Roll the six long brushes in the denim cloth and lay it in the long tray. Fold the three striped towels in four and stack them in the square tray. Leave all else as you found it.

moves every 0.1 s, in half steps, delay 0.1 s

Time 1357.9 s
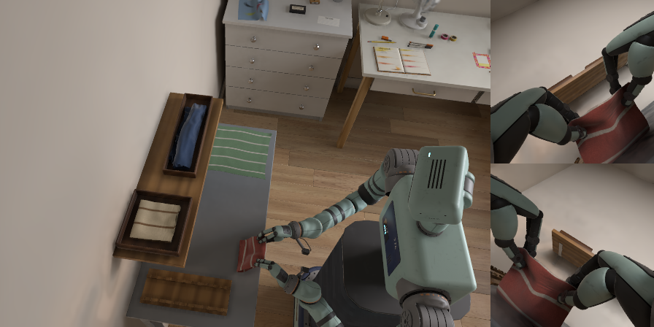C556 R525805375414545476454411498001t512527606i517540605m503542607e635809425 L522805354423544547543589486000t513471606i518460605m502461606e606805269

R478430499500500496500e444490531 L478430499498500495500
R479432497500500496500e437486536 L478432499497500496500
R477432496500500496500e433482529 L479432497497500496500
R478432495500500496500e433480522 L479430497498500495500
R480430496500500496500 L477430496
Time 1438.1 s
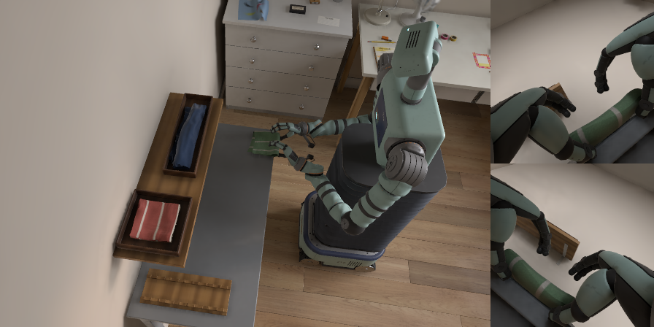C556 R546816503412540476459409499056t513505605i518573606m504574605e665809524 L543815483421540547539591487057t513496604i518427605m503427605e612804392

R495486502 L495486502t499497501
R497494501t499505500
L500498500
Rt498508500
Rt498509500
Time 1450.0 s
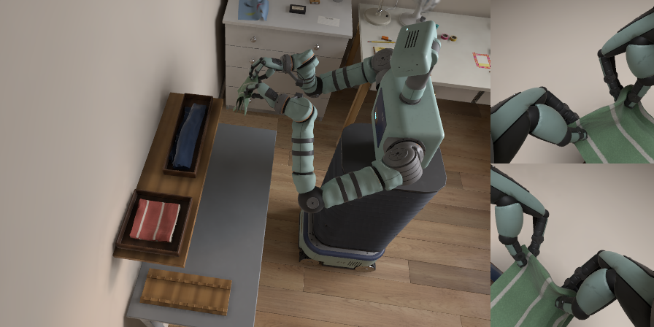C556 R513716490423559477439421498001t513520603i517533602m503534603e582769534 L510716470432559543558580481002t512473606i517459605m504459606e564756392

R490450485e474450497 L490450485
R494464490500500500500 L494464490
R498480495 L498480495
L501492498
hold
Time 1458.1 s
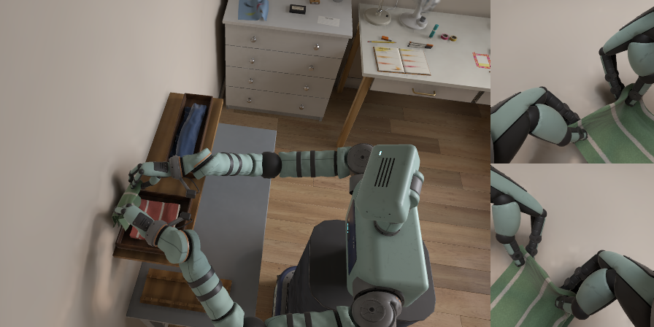C556 R430716378424560476439421498001t513520603i518534602m503534603e530750419 L427716358433561543559579481001t513473606i517459605m504459606e513745287

hold
hold
hold
hold
hold
hold
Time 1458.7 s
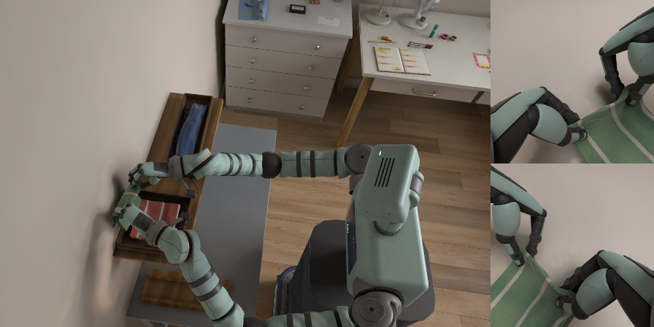C556 R430716378424560476439421498001t513520603i518534602m503534603e530750419 L427716358433561543559579481001t513473606i517459605m504459606e513745287

R504506500 L504504500
R504514500 L505514498
R507518499 L505520498
R507520499 L505520498
R509522500 L510520499
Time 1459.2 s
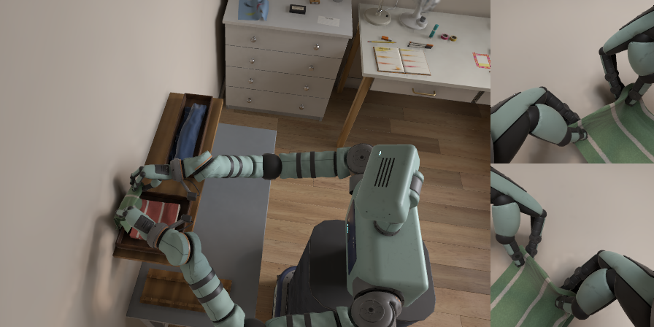C556 R430720378424560476439421498001t513520603i518534602m503534603e531753419 L427720357433561543559579481001t513473606i517459605m504459606e514748287

R512520500501498498500 L512518500
R516518500 L514518499
R519516499501500498500 L517516498499500497500
R520514497499500497500 L520516497e504510489
R520512497500500496500 L523514496499500497500
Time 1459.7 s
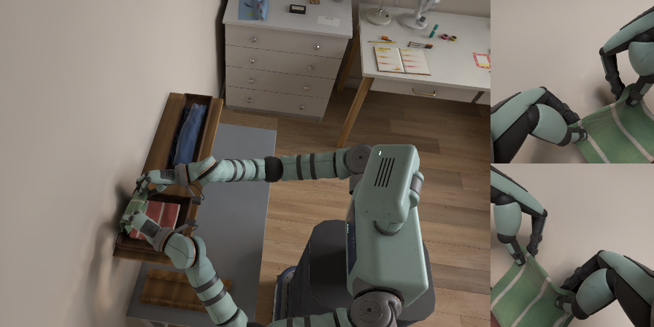C556 R433726377425561476437422498001t513520603i518534602m503534603e533759420 L430726357434561543560578481001t513473606i517459605m504459606e516753285

R522514498 L523512496499500497500
R522514498500500496500 L520512497498500495500
R522512498500500496500 L520512497498500495500
R522512498500500496500e507510508 L522514498498500495500
R522512498501500494500 L522512498498500495500
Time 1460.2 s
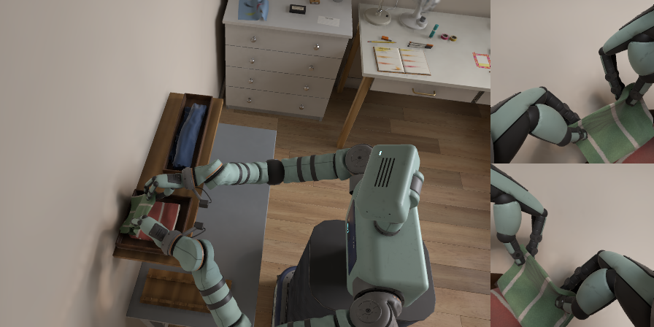C556 R438731377427564476435424498001t513520603i518534602m503534603e535764421 L436731356436564542563575480001t513473606i517459605m504459606e517757282

R522514498501498494500 L522512498498502495500
R519512499500498496500 L520512497498502495500
R517508498500500496500 L517508498497500496500
R512504500 L510504499
hold
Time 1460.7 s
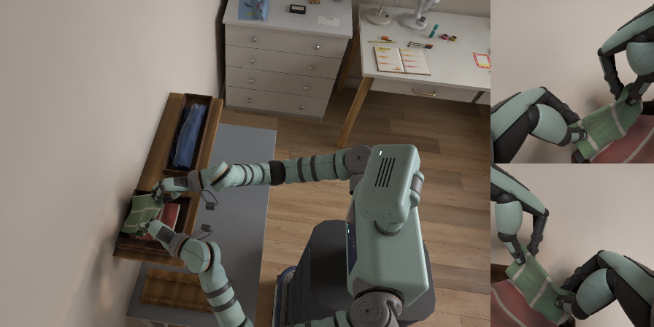C556 R443734376430567477431428497001t513520603i518534602m503534603e537767422 L440734356439567541566572479001t513473606i517459605m504459606e519760280

hold
L503496499
hold
R504498500 L504496500
R509502500499498497500 L510500499499498497500
R514504499 L515506497
R514506499501496498500 L517508498499496497500
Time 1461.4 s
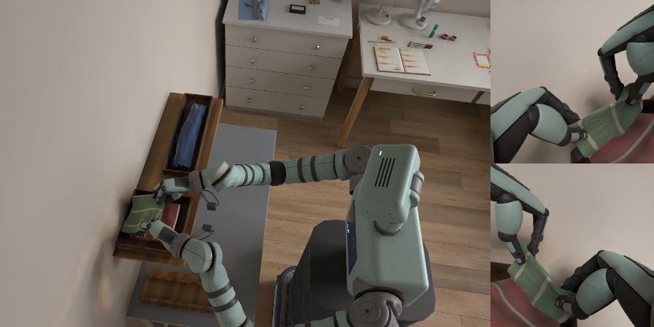C556 R444736376431568476430429497001t513520603i518534602m503534603e538768422 L442736355440568541567571479001t513473606i517459605m504459606e519761280

R515508497502496497500 L518506496499496497500
R517508498500496496500 L518508496497498496500
R517508498500498496500 L519510499497498496500
R519508499500498496500 L519508499500498496500
R519508499500500496500 L517506498500500496500
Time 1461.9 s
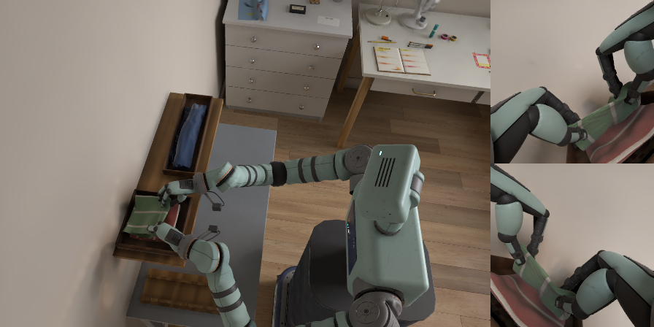C556 R448738375434571475428431495001t513520603i518534602m503534603e539770423 L446739355440571538569569480001t513473606i517459605m504459606e520763280

R517508498500500496500 L517508498497500496500
R514508499 L517508498497500496500
R512502500
R506498501
L503496499
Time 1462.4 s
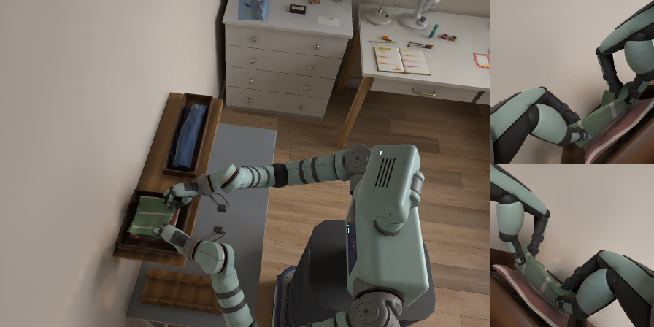C556 R451741375436572474426433495001t513520603i518534602m503534603e541772423 L449741354443573538571567480001t513473606i517460605m504459606e522765279

hold
Ri498495497 Lt502478492
Rt500509498i500501500m500504500 Lt501485495i500506497m500501498
R503494499t500503500i501513503m500515502 L503494499t501497498i501492501m500490500
R504492500t499500501i500522503m499522503 L504492500t500506499i500483501m500485500
Rt499497501i499520502m500517501 L504492500t500509499i499482500m500485499
R507492499i499517500m501513500 L507492499t500510500i499485499m500489500
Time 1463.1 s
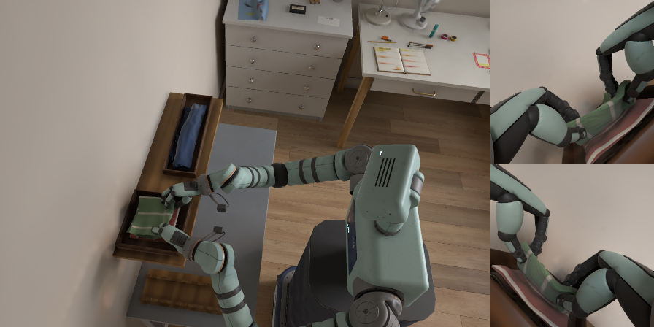C556 R451740375436572474426433495010t513523603i519544605m503546605e541772423 L449740354443573538571567480007t513472604i518453606m504451605e521765279

R510492499i499508500 L510492499t500505500i500494499m500495500
R513492498i500503500 L512494500i500499500
R514494499 L514494499
R519494499 L519494499
R522494498 L522494498
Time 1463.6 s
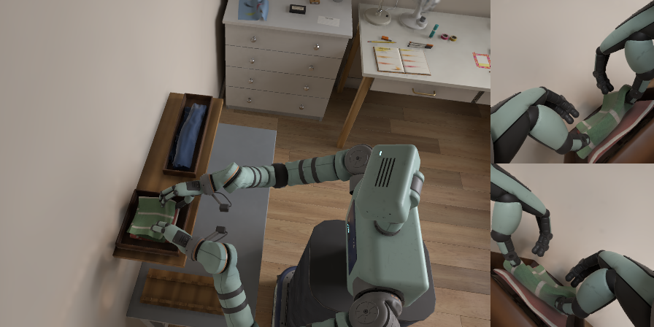C556 R453739374436572474426433495027t513519604i518559605m504559605e541773423 L451739354443573538571567480027t513481604i518441605m504441605e522765279

R524496497 L526494498
R527494497 L527496497
R530494496 L530494496
R530492496 L530492496
R530486496 L529488498e499498493
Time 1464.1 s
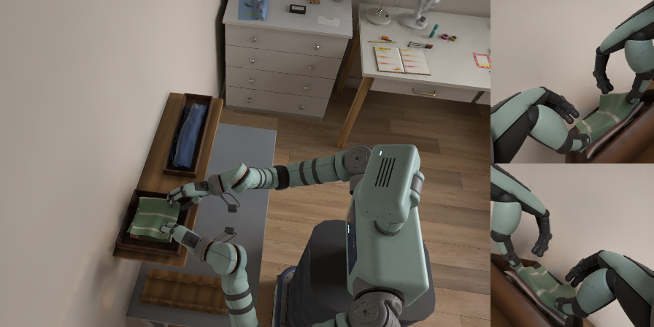C556 R460739373436572474426433495027t513519604i518559605m504559605e543776422 L458738353443573538571567480027t513481604i518441605m504441605e523768277

R529480498 L529480498
R529472498 L529472498
R530464496 L529464498
R530458496e487480495 L530458496
R529458498e484474505 L530458496
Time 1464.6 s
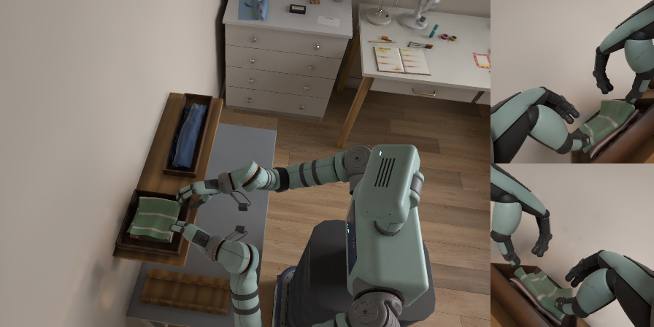C556 R467733373436572474426433494027t513519604i518559605m504559605e542775420 L465733352443573538571567480027t513481604i518441605m504441605e522766277

R524462497e485474506 L526462498
R520470497e486476508 L519468499
R513480498e492482510 L513480498
hold
hold
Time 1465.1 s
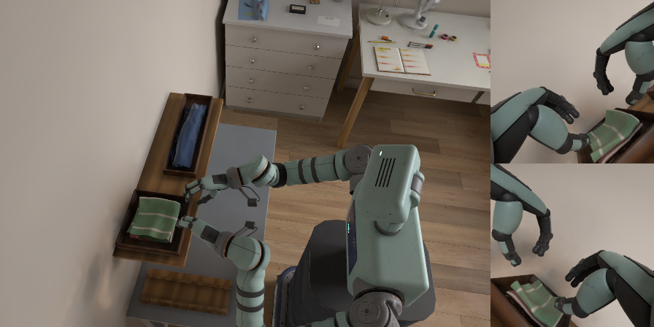C556 R472725372436572474426433494027t513519604i518559605m504559605e539769421 L470725351443573538571567480027t513481604i518441605m504441605e520762278

hold
R510494510t500497500i500504500m500504500 L507494495t500502500i500497500m500497500
R520492518500502500500t500491500i500509500m500509500 L515492490t500508500i500492500m500492500
R526490523t500486500i500514500m500514500 L520490484499500502500t500513500i500486500m500486500
R528490527501502503500t500482500i500517500m500517500 L522490480t500517500i500483500m500483500
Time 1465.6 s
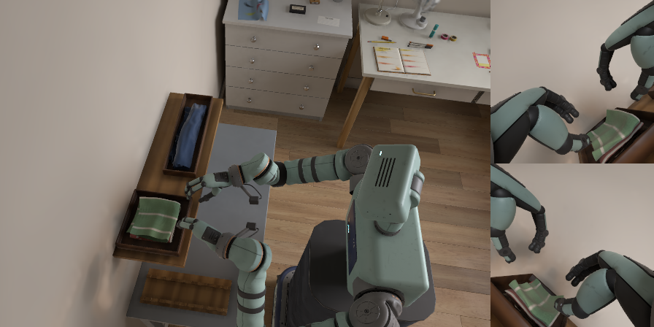C556 R474724374436572475426433495033t513517604i518562605m504562605e539770422 L471725350443573538571567480032t513483604i518438605m504438605e520762278

R530490528501504503500t500481500i500518500m500518500 L523490479501498503500t500519500i500482500m500482500
R530490528502504501500t500482499i500516499m500518500 L522490478t500519499i500483499m500482500
R529490530502504501500 L522488478499500502500
R529490530i500506499 L523490479499500502500i500494499
R530490528501502503500 L522490480499498502500
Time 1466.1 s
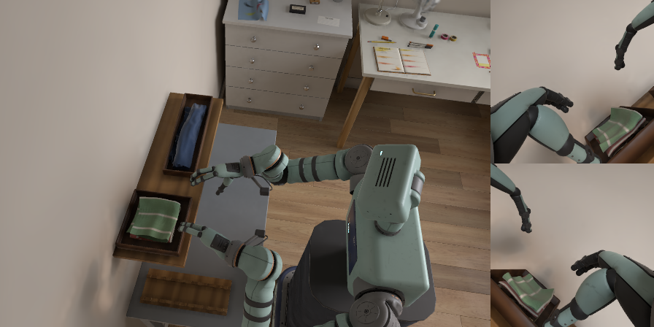C556 R481722382434572477427432496081t513491604i518587605m504588605e541772425 L477722344441572537570568480081t513508604i518412605m503413606e521762273

R532490529501504503500 L522488480499498502500
R532490529 L523488479
R529488530502504501500 L523490479499500502500
R529490530 L522490478
R530490528502504501500 L522490478499498502500
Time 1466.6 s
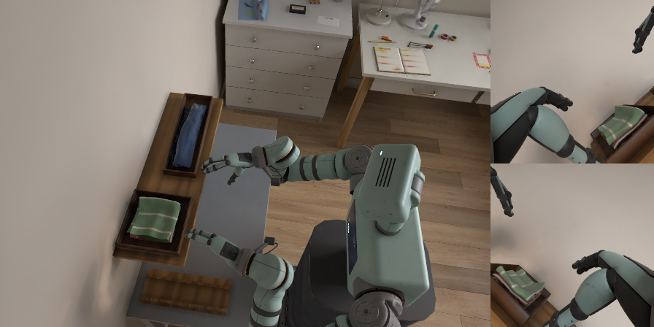C556 R489720390432570479428430498081t513489603i518589604m504590605e542773428 L482720338439571536569570480081t513510603i518412605m503411606e523762269

R530490528 L522490480
R530490528499502502500 L522490480499500502500
R527490526499502502500 L520490481
R521492521502502501500 L517492486
R512494511
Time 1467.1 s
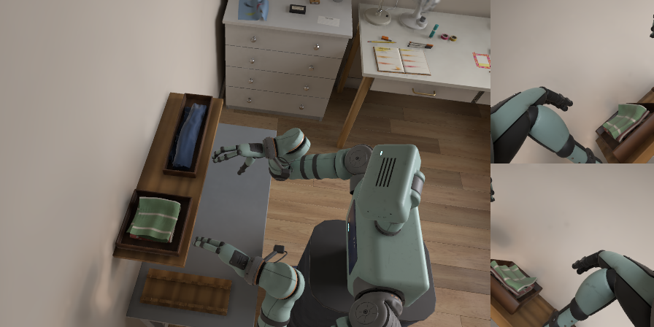C556 R496718397431569481429429499081t513489603i518589604m504590605e544773431 L487718332438570536568570480081t513511603i518412605m503411606e524760264

R505496503500502500500 L504496497
hold
L503496499501498503500
hold
L503498502500500500500
